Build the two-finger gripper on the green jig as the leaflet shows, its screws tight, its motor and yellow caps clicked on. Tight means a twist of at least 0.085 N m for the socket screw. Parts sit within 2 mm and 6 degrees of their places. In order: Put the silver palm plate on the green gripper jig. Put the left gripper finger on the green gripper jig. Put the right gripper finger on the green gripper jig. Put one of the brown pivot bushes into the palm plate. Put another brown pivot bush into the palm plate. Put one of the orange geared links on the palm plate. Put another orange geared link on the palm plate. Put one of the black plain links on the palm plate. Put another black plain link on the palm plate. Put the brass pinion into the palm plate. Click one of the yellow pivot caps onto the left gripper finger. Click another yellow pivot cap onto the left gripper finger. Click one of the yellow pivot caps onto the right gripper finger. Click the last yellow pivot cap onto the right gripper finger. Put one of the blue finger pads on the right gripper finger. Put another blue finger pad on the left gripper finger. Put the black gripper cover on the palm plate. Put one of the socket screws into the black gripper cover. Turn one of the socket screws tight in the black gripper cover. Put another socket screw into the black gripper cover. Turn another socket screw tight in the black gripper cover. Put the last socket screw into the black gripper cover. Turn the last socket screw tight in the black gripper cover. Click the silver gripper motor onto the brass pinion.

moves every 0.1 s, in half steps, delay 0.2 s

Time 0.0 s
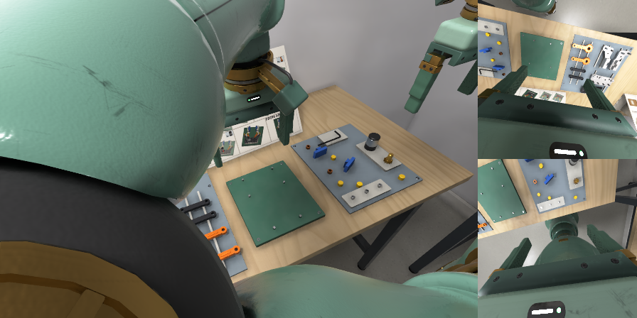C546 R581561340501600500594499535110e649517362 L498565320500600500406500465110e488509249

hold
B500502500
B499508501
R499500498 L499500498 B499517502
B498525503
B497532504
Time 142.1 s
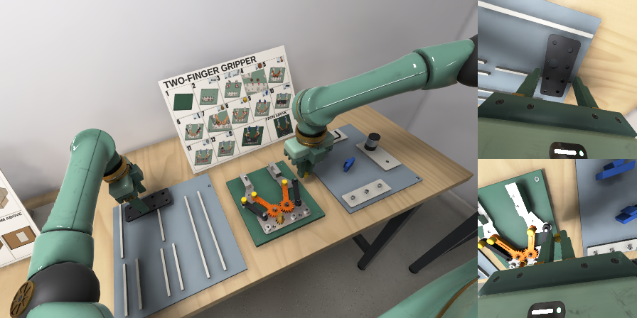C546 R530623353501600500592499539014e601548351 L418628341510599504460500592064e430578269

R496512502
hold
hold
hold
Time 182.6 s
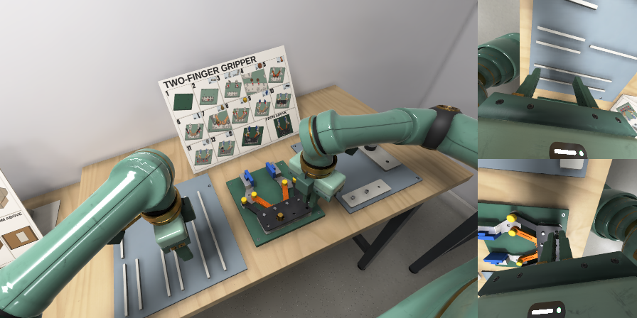C546 R530621328501600500567499425008e597584348 L458613303500600500461500592064e417568245

hold
hold
hold
hold
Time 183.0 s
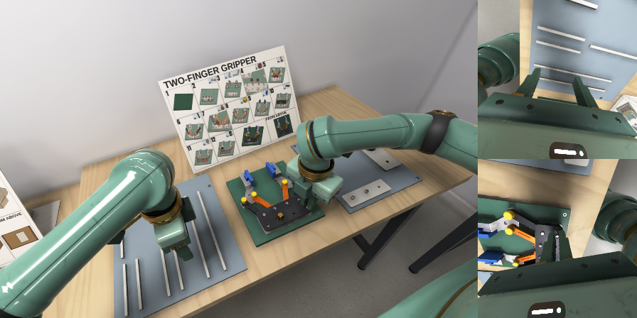C546 R529623328501600500569499427008e596586347 L458613303500600500461500592064e417568245

hold
R500506500501502502500
R500512500
R502510499
R502504499
hold
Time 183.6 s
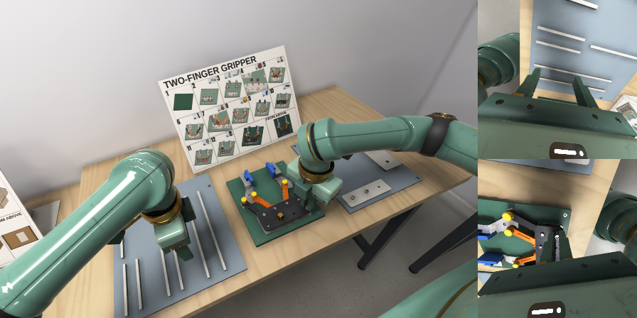C546 R529625328500600500568500427008e597587347 L458613303500600500461500592064e417568245

hold
R500506500
R500512500
hold
hold
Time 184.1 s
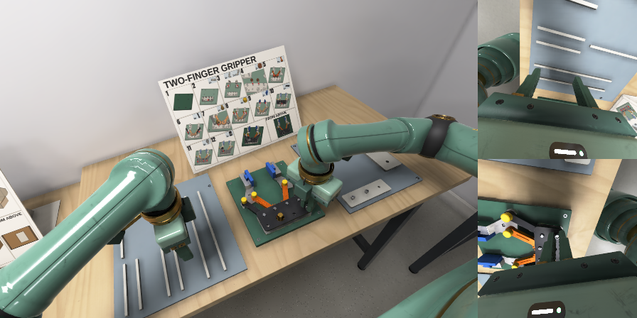C546 R529626328500600500568500427008e597588347 L458613303500600500461500592064e417568245

hold
R500504500501550502500
R500502500501598502500
R500502500500618500500e505470511
R500502500500618500500
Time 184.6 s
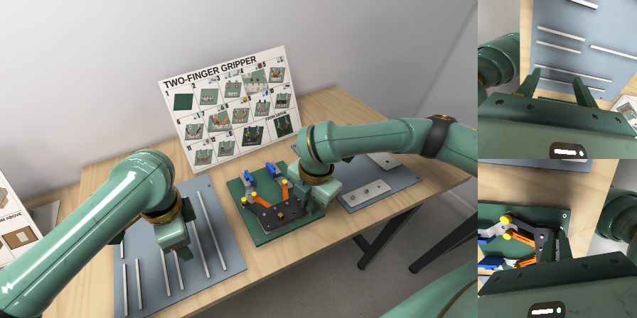C546 R529626328500600500557500418008e598587347 L458613303500600500461500592064e417568245

R500500500500620500500
R500500500500620500500
R500500500500618500500e503468507
R500500500500620500500
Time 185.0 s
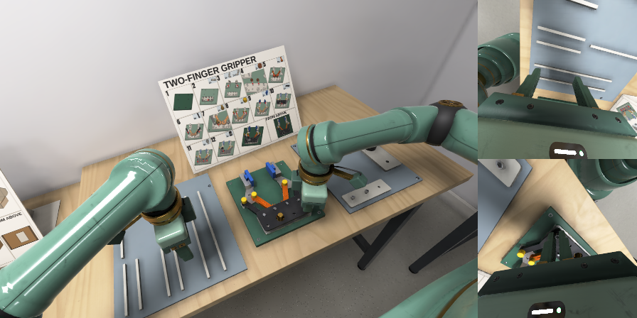C546 R529626328500600500474500404008e598580349 L458613303500600500461500592064e417568245

R500500500498620501500
R500500500498620501500
R500500500500618500500
R500500500500618500500e499470503
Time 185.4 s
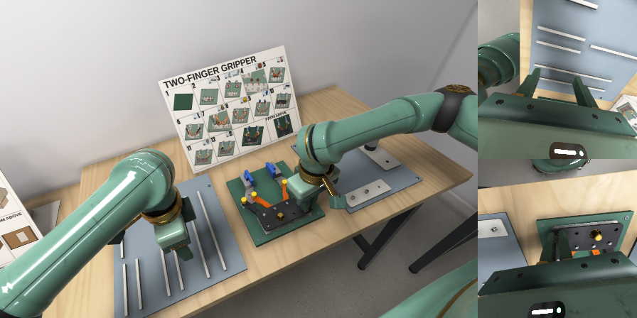C546 R529626328500600499409500459008e599572351 L458613303500600500461500592064e417568245

R500500500500618500500
R500500500500620500500
R500500500500620500500
R502500499500618500500
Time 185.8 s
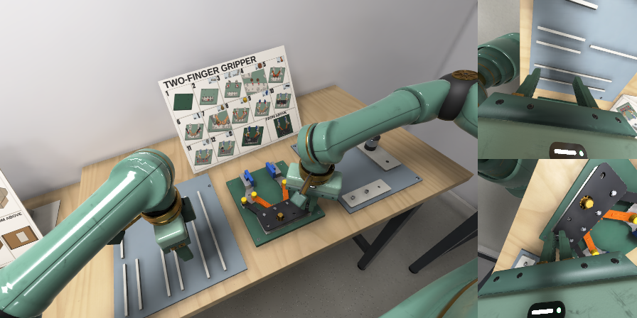C546 R529626328499600499410500544008e599565351 L458613303500600500461500592064e417568245

R502500499500620500500
R502498499500620500500e493472499
R502498499500618500500
R502498499498618501500
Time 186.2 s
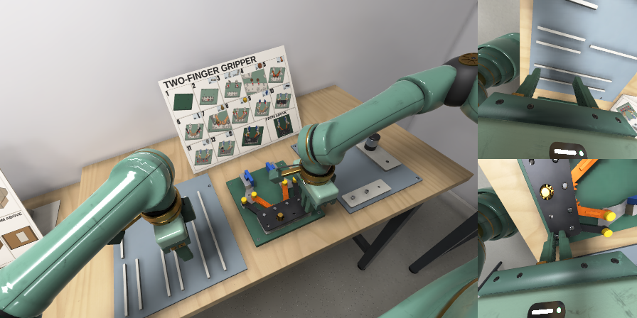C546 R529627328499600500478500597008e597557351 L458613303500600500461500592064e417568245

R502498499498618501500
R502498499500620500500
R500498500500620500500
R500498500500620500500
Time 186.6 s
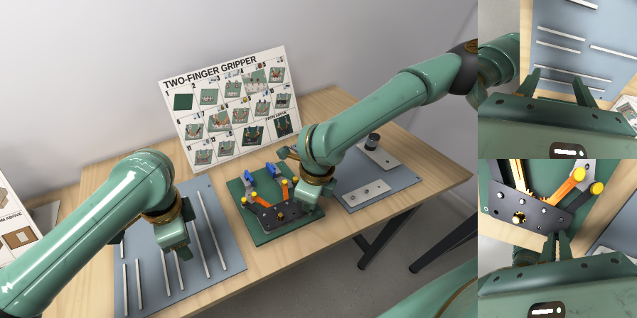C546 R530627328499600500560500580008e596550351 L458613303500600500461500592064e417568245

R500498500500618500500
R500498500500610500515
R500498500500570500512
R500498500500526500500
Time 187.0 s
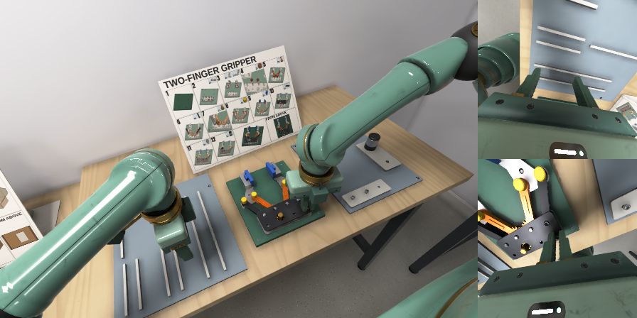C546 R530627328500600500600500503008e593542349 L458613303500600500461500592064e417568245

hold
R501498497500492500500
R501496497500450500500
R502496499500406500500
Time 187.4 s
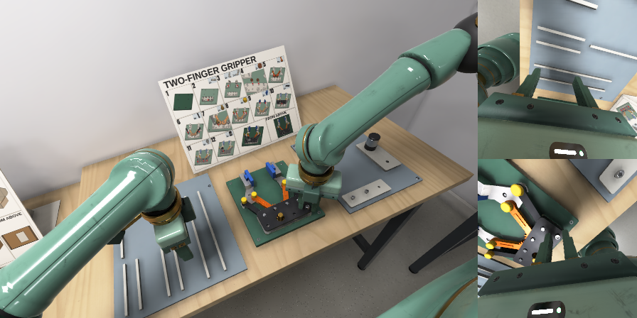C546 R530627328501600500596499472020e592539348 L458613303500600500461500592064e417568245

R502498499500384500500e518542512
R500500500500380500500
R500500500500380500500
R500500500500382500500
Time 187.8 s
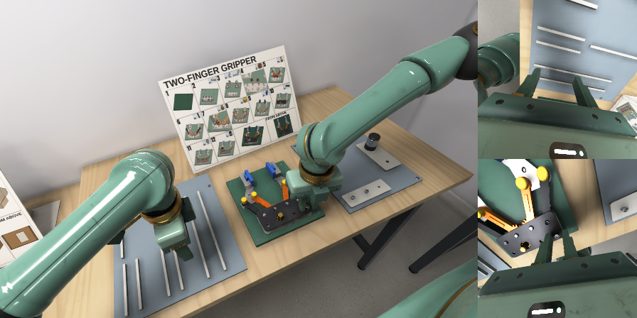C546 R530626328500600500596500529020e594544349 L458613303500600500461500592064e417568245

R500500500500382500500
R502500499500382500500
R502500499502382499500
R499500498502380499500
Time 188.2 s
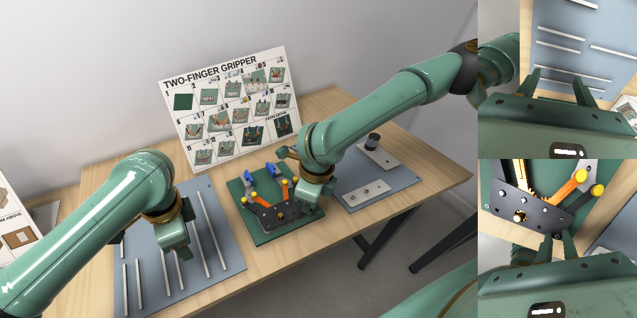C546 R529626328500600500538500592020e597552351 L458613303500600500461500592064e417568245

R499500498500380500500e505542502
R500500500500382500500
R500502500500382500500
R500500500500382500500
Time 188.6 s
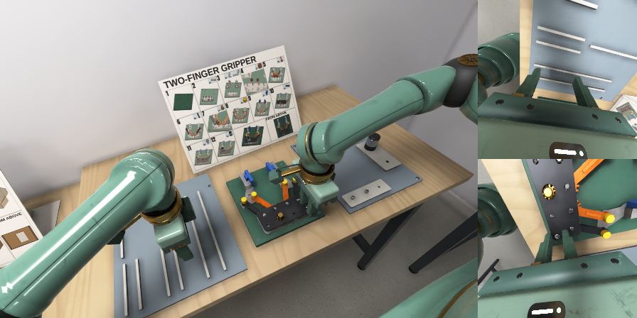C546 R529626328500600499453500588020e598560352 L458613303500600500461500592064e417568245

R502500499500382500500
R502500499501382502500
R499500498501382502500
R499500498501380502500
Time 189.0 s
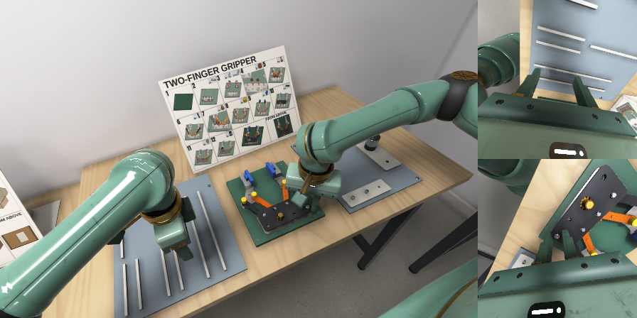C546 R529626328500600499402500519020e599567351 L458613303500600500461500592064e417568245

R499500498502380499500e497540493
R502500499502382499500
R500500500500384500500
R500500500500380500500
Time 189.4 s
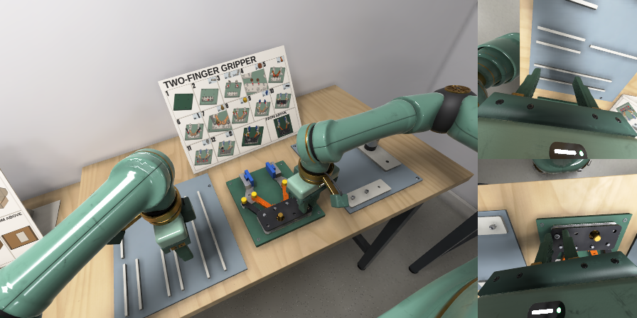C546 R529626328500600499423500436020e598575350 L458613303500600500461500592064e417568245

R500500500500380500500
R501500497501382502500e497542488
R501500497501380502500
R502500499502390499500
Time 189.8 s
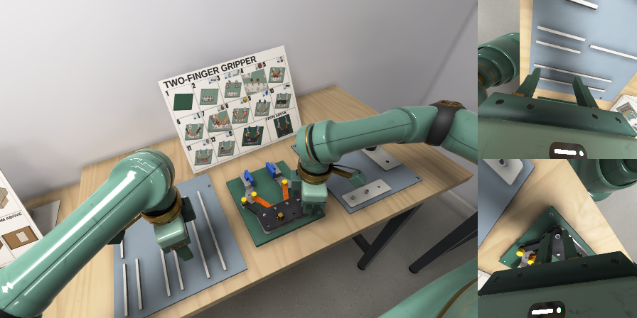C546 R529626329500600500499500400020e598582349 L458613303500600500461500592064e417568245

R500500500502432499500
R499500498500474500500
hold
hold
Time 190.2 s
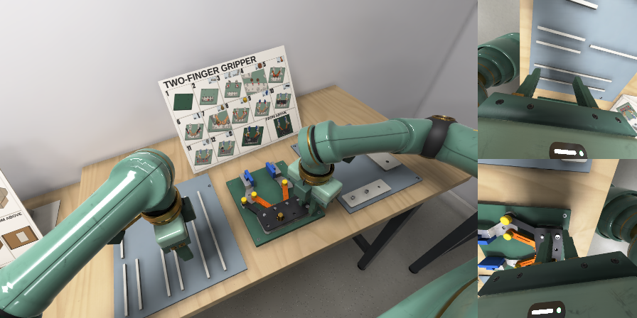C546 R529626328500600501566501425020e597589346 L458613303500600500461500592064e417568245

R502500499500502500480
hold
hold
hold
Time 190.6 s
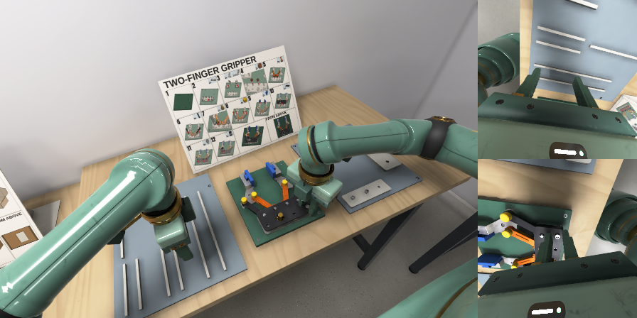C546 R529626328500600500568501427014e597589346 L458613303500600500461500592064e417568245

R500500500500508500500
R500500500500550500500
R500500500500594500500e502474510
R500498500500614500500
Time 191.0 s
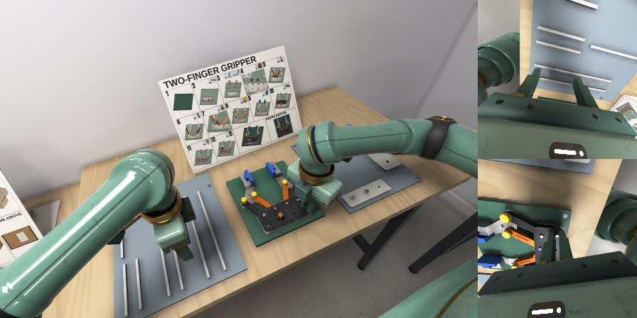C546 R529626328500600500566501425009e598589346 L458613303500600500461500592064e417568245

R500498500500618500500
R500498500500618500500e504466509
R500498500500618500500
R500498500500620500500
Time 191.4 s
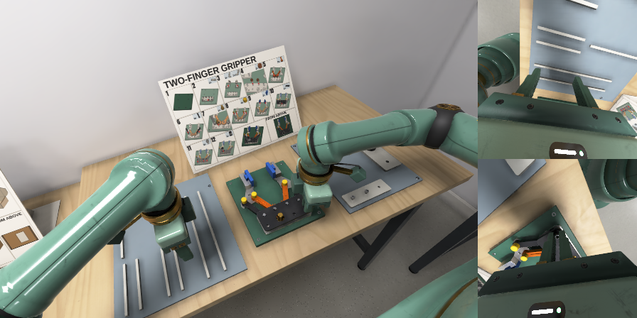C546 R529626328500600500495500400009e598582349 L458613303500600500461500592064e417568245

R500498500500620500500
R500498500500618500500
R500498500500616500500e502472504
R500498500500616500500
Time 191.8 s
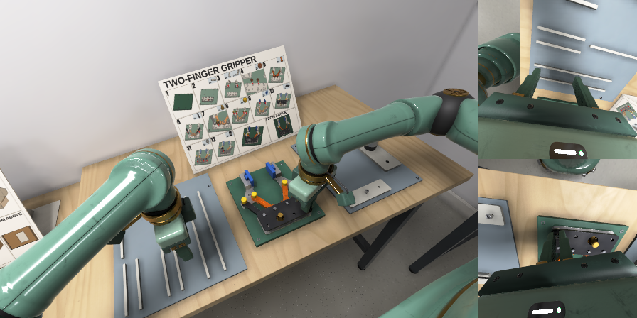C546 R529626328500600500420500441009e599574350 L458613303500600500461500592064e417568245

R500498500500618500500
R500498500500620500500
R500498500500618500500
R500498500500618500500
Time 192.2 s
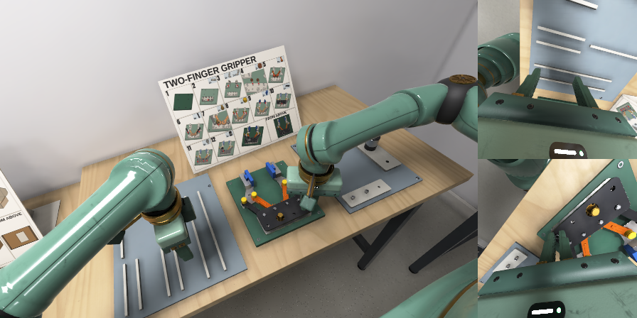C546 R529627328500600499403500523009e598567351 L458613303500600500461500592064e417568245

R500498500500620500500
R502498499500618500500e496472500
R502498499500616500500
R502498499500618500500
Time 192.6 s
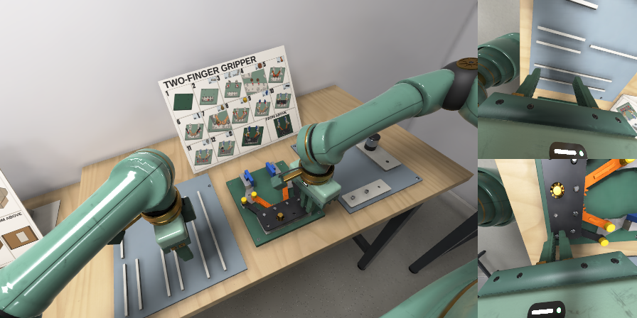C546 R529627328500600499457500590009e598559351 L458613303500600500461500592064e417568245

R500498500500620500500
R500498500500618500500
R500496500500618500500
R500496500500618500500
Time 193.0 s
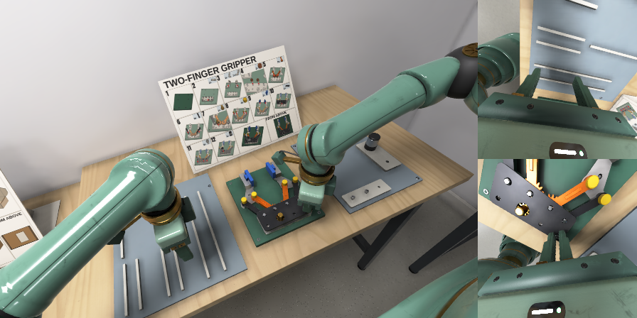C546 R529627328500600500542500591009e596552351 L458613303500600500461500592064e417568245

R500496500500620500500
R502496499500620500500e487464490
R500496500500612500514
R500498500500570500511
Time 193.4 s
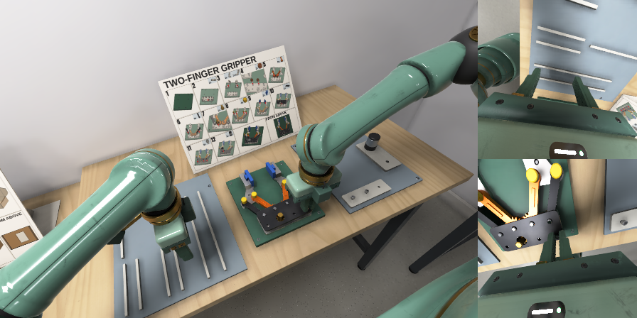C546 R530627328500600500597500526009e594544349 L458613303500600500461500592064e417568245

R500498500500526500500
hold
R501498497500492500500
R501498497500450500500
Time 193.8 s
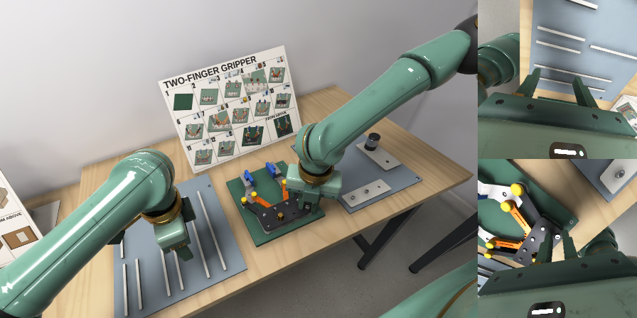C546 R530627328500600500596499472020e592540348 L458613303500600500461500592064e417568245

R502496499500406500500
R502498499500384500500
R502500499500382500500
R500500500503380501500
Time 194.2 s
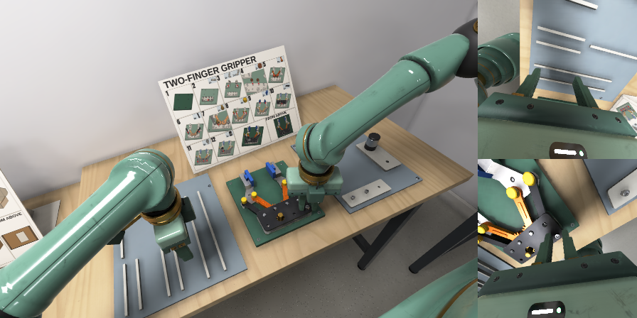C546 R530626328500600500600500507020e593542349 L458613303500600500461500592064e417568245

R500500500503382501500e509542507
R501500497500380500500
R502502499499380498500
R500500500500380500500
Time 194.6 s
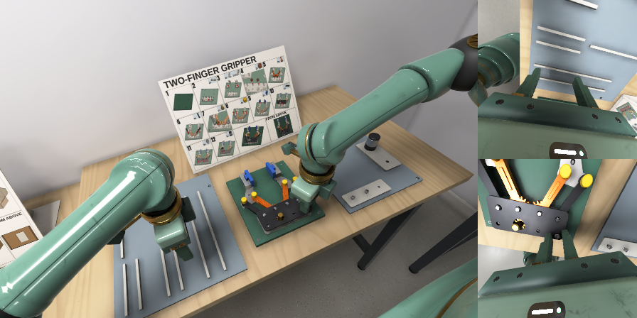C546 R529626328499600501558500581020e596550351 L458613303500600500461500592064e417568245

R499500498500380500500
R500500500502380499500
R500500500502380499500
R500500500500382500500
